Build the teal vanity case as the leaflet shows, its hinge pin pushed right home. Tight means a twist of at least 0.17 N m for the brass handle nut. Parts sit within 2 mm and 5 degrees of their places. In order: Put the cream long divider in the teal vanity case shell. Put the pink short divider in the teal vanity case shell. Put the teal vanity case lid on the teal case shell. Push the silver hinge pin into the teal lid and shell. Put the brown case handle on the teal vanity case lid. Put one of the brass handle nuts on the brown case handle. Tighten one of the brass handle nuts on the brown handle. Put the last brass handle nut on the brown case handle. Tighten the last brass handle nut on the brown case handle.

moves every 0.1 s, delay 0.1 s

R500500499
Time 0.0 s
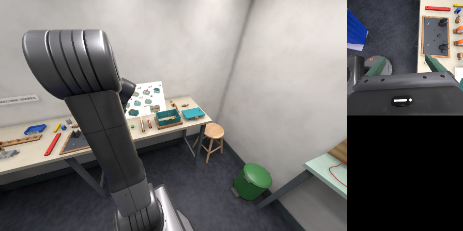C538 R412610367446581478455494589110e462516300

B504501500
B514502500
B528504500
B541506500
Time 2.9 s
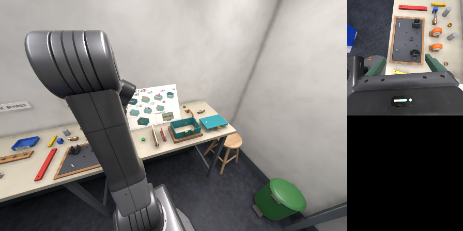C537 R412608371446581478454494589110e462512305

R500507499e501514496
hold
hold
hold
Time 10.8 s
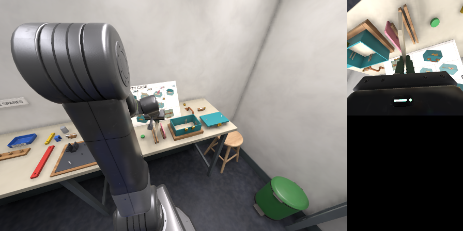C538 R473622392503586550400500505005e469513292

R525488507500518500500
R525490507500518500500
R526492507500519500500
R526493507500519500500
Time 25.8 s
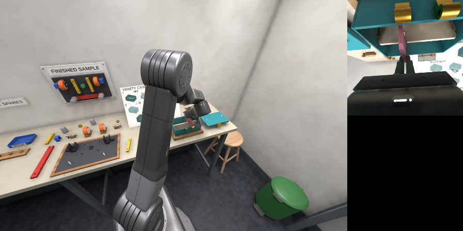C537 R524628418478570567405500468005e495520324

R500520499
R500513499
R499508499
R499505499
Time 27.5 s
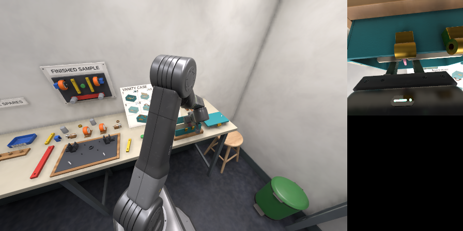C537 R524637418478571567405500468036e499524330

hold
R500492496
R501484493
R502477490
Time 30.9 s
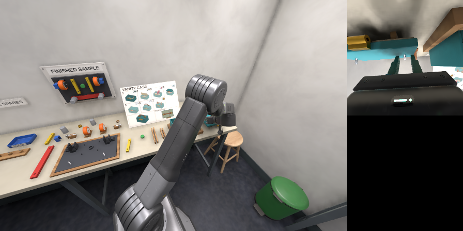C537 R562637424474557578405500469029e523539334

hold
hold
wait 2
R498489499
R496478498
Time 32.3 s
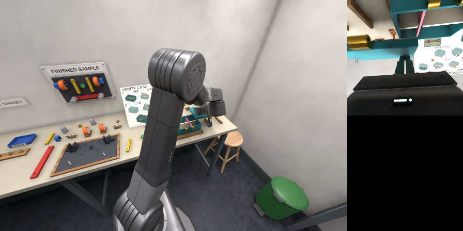C537 R535611414474557578405500469005e500519318

R448497481
R448503480
R452511482
R460516485
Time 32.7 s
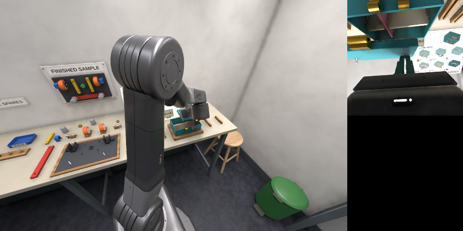C537 R513611407474557578405500469005e487513307

R474517490
R487514494
R495509498
R498504499
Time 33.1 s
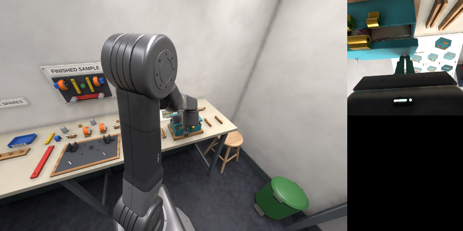C538 R503621400473557578405499467005e485516303

hold
hold
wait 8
R499501499501500498500
R499503499
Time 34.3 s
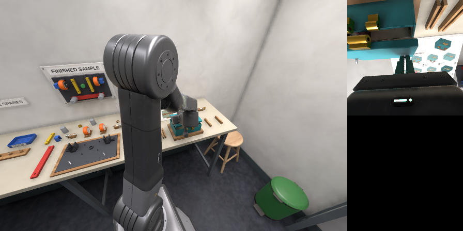C538 R502622400473557578406499467005e485516304

R500505499
R500507499501500499500
R499507499
R499507499
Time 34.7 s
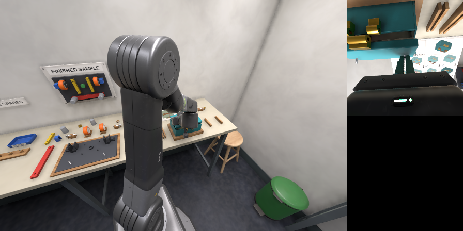C538 R503624400474557578406501467005e487516305

R500506499
R500505499
hold
hold
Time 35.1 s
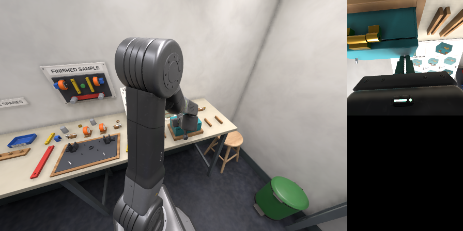C537 R503624403475556579405502469005e488514311

hold
R499499500500500500525
hold
R499499499
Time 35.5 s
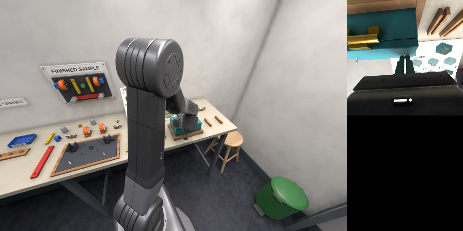C538 R502628400474557578406501467005e488517308

hold
hold
hold
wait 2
R501492496
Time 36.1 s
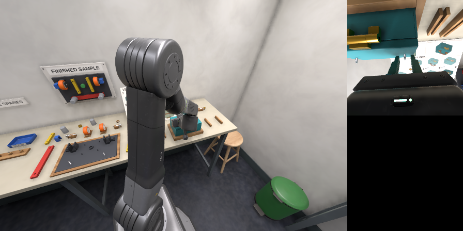C538 R502628400474557578406501467030e488517308

R502484492
R506481493499503501500
R510482498498506503500
R518486509498510505500
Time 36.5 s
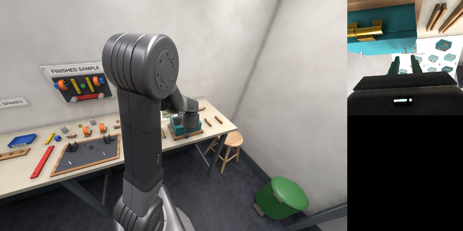C538 R505621398475557578405500470030e486516303

R525490519497514506500
R528495525496516507500
R528498527496517507497
R528501528496517507500
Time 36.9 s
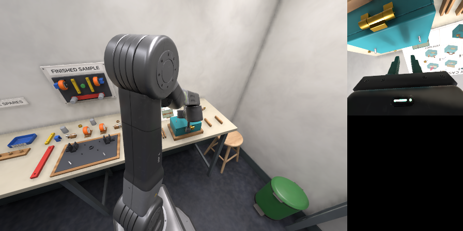C538 R515618407486559579401489490030e486516304

R527502529497516507500
R527504528497517507500
R526505528496517507500
R525505529496517507500
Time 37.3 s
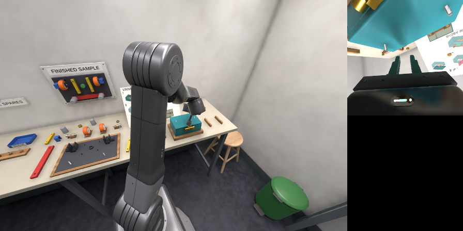C537 R529616422500563578404479517027e488516317

R526506529496517507500
R526507528496517507500
R526508528496517507500
R525509528497518507500
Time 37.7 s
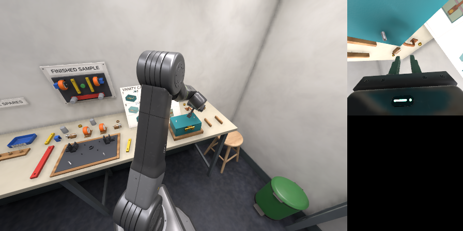C537 R540619434511569572414471541027e491521328

R525509528497518507500
R524509527496517507500
R524510527496517507500
R524511527497517507500
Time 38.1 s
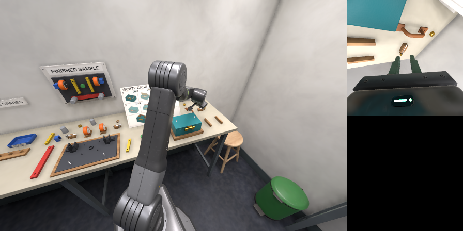C537 R551623446521574564430465563027e494530341

R524511527497517507500
R524511526496517508500
R522512525496517507500
R520513523497515506500
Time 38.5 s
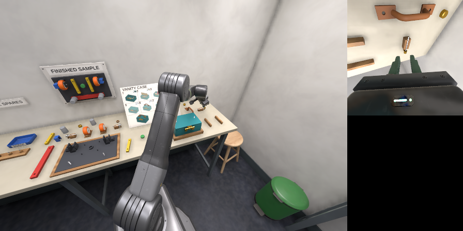C537 R560628457526580554450463578027e499543354

R516513520498513506500
R512511513499509504500
R507508508
R503504503500501500500
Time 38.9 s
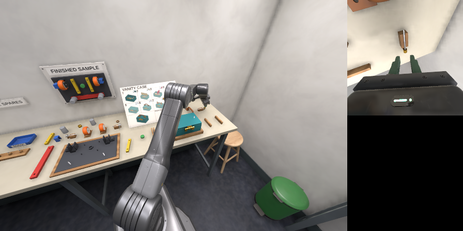C537 R568634466529584545469463588027e503557364

R501502501
hold
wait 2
R500499499
R500500499
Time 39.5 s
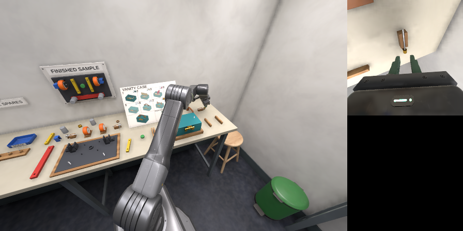C537 R569636467529584545469463588027e504559365

R503506503
R506513507501501500500
R507519509
R506518509
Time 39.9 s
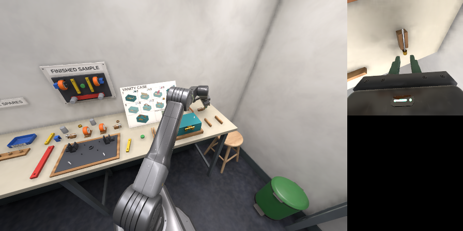C537 R571640469529584546470463588027e505563367

R505514507
R504510505
R502505502
hold
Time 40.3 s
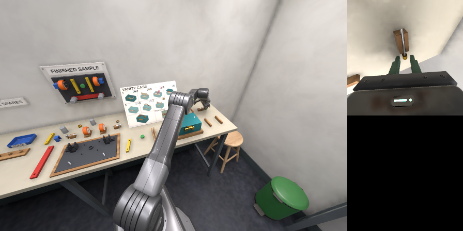C537 R573646473529584546470463588027e507570371

hold
R499498499500500500473
hold
hold
hold
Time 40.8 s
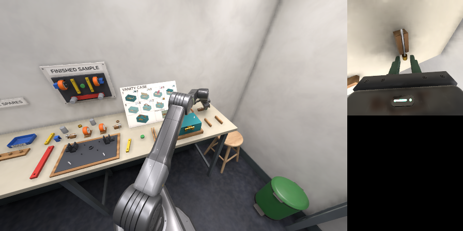C537 R573646473529584546470463588027e507571371

hold
hold
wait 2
R500491498501500500500
R501483495503500501500
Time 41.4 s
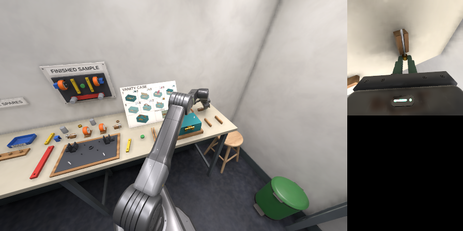C537 R573646473529584545470463588013e507571371

R503477482508500503500
R506478467512500505500
R508479457515500505500
R508484454516500506500
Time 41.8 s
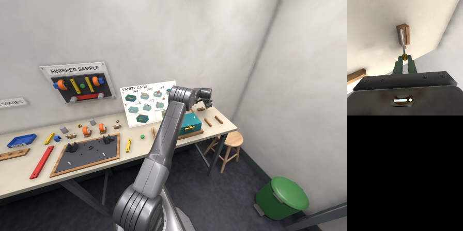C537 R574640468527581552471455585013e508558363

R507488453516500506500
R507490452516500506500
R506491453516500506500
R505491454516499506500
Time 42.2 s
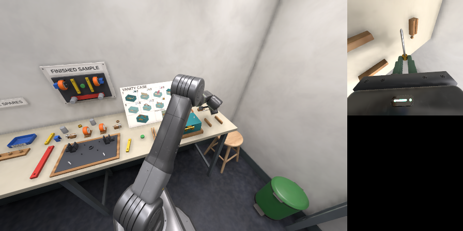C537 R577633446521566572477432569013e512542347

R503491453516499506500
R503491452516499506500
R501492451517499506500
R499493450518499507500
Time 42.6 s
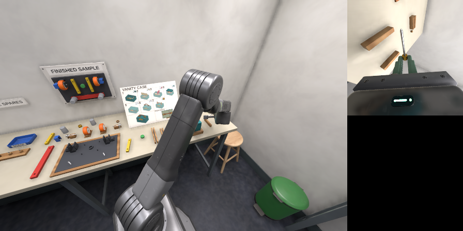C537 R579630426517549585483416552013e519534330

R496493451518499506500
R491495452518499506500
R481498460517499506500
R470501471517499505500
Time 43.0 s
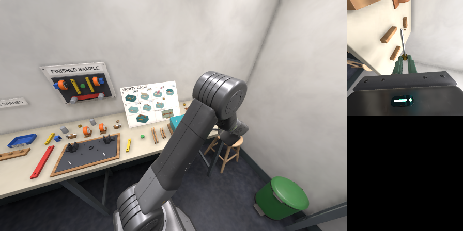C538 R577631405512530595489406532013e528536315

R462504487516499505500
R458505501515499505500
R464505507511499504500
R475504506507499502500
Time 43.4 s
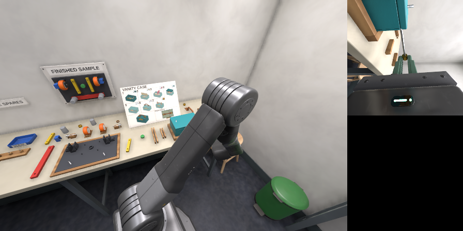C538 R562633396510506599498400506013e534540315

R486502503
R492501501
R496500500
hold
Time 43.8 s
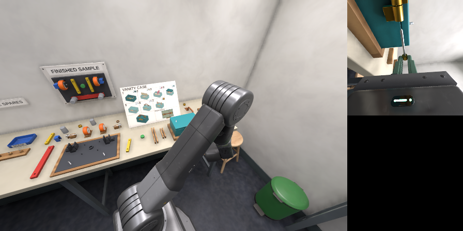C538 R555634397510500600500400500013e535543319

hold
hold
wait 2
R497500501
R494500501
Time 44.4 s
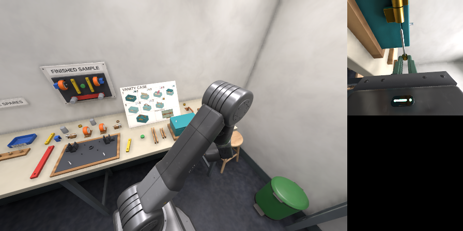C538 R555634397510500600500400500013e535543319

R492500500
R492499499
R493499498
R494500498
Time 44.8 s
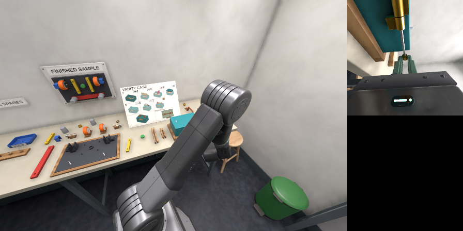C538 R552634397510500600500400500013e534543319

R496500499
hold
R499499499
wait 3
R494500498
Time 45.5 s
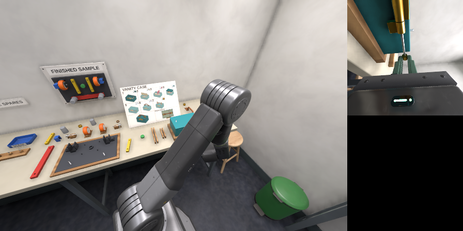C538 R551634397510500600500400500013e534543319

R489500496
R485499495
R484499495
R484499495
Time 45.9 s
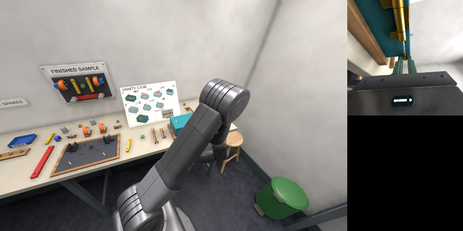C538 R547634395510500600500400500013e533542320

R484499495
R484499494
R485500494
R487500495
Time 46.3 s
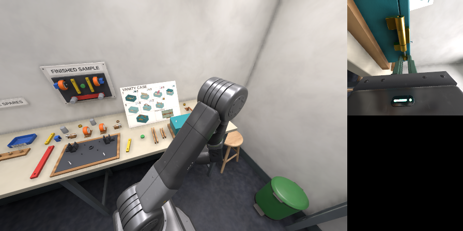C538 R540634393510500600500400500013e532541320

R489500496
R491499497
R493499498
hold
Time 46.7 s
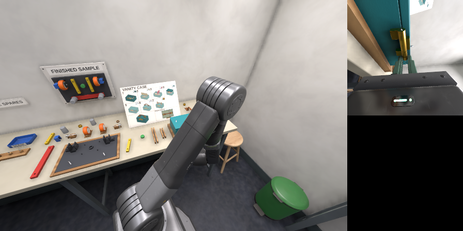C538 R536634392510500600500400500013e531541321

R498500499
R498500499
hold
hold
R498499499500500500513
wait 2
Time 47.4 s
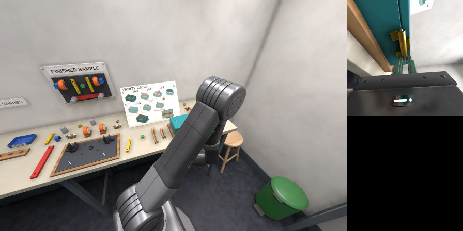C538 R536634391510500599500400500013e531541321

hold
hold
R499500500
hold
